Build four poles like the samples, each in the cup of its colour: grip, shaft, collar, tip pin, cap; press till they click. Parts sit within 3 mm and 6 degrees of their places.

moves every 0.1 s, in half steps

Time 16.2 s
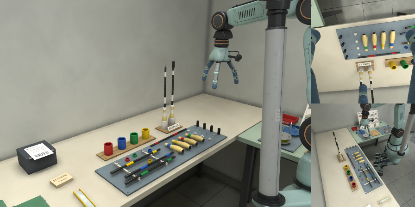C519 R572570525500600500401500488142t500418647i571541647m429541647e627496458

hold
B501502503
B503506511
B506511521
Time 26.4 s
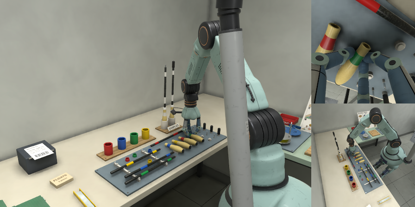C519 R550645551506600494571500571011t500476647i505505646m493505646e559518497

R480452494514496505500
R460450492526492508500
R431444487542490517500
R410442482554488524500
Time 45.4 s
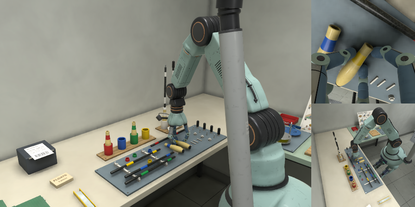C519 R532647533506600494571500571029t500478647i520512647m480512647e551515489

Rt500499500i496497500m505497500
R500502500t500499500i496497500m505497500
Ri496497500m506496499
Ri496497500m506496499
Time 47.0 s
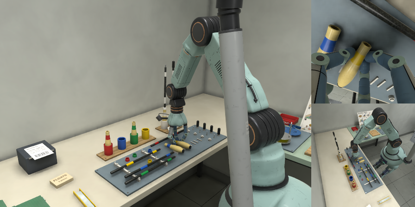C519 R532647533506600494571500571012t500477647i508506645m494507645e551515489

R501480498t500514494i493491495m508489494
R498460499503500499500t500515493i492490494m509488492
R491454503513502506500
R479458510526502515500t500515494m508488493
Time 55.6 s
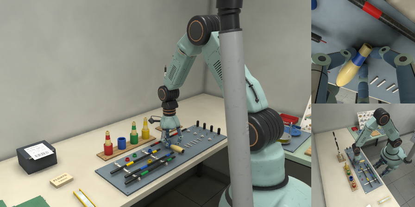C519 R523647524507600494571500571026t500479647i518511647m482511647e547514485

Rt500500499i496497500m506496499
Ri495497500
Ri495497500m505496500
Ri495497500m505496500
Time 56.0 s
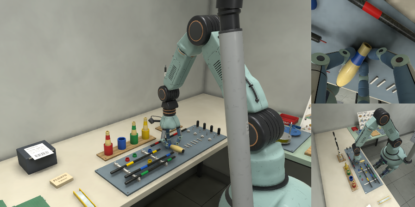C519 R523647524507600494571500571021t500477647i514509647m486509647e547514485

Rt500501500i500499500m505496500
Rm506495499
Rm506495499
Rm506495499
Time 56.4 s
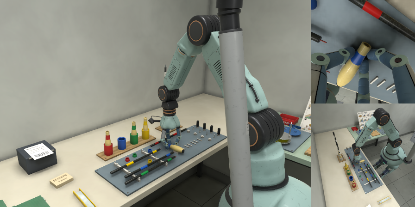C519 R523647524507600494571500571018t500476647i513508647m491507648e547514485

Rt500504499i498498499m503496498
Rt500507497i494496497m507494495
Rt500510496i490494495m510492492
Rt500512495i490494494m511491492
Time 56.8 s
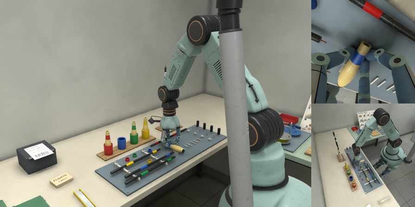C519 R523647524507600494571500571013t500477647i510507645m495507646e547514485

Ri493495496m508491494
Rt500511496i495495497m506491495
hold
hold
R501480498t500513495i493494496m508489494
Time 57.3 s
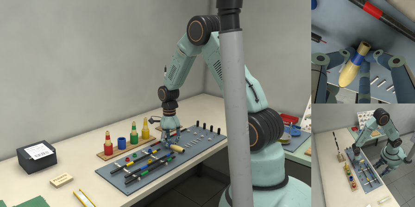C519 R523647524507600494571500571012t500477647i509506645m496507646e547514485

R499460497502500501500t500516493i491492494m510487491
R487454498510498510500
R468458500521498519500i491492494m510486491
R448458501533496530500
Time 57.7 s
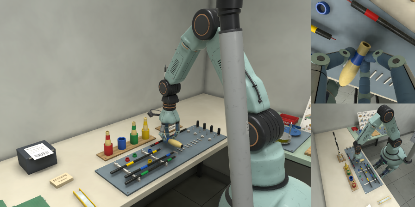C519 R520638524500600502570499571011t500477647i508506644m496506645e552508478

R434456501543494539500
R423454499549494545500
R421454499548494550500
R421456499544494552500m509486492
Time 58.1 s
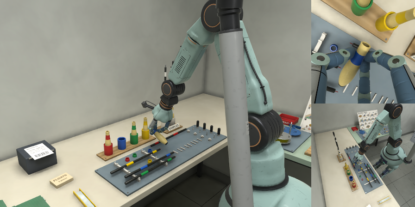C519 R505629525473591531568496573011t500477647i508505644m496506646e557502467

R421456495543492554500
R424458491539492553500i492492495m508486492
R426460491536492554500
R428462492535490555500
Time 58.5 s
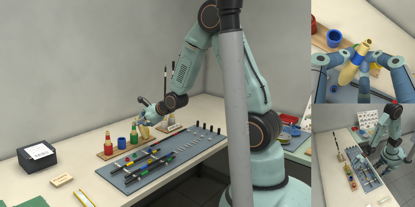C519 R486618525438556554565499576011t500477647i508505645m495506646e552503468

R432466490533490554500
R439472490531492550500i493492495m508485492
R448482491530492545500
R458498493524492536500
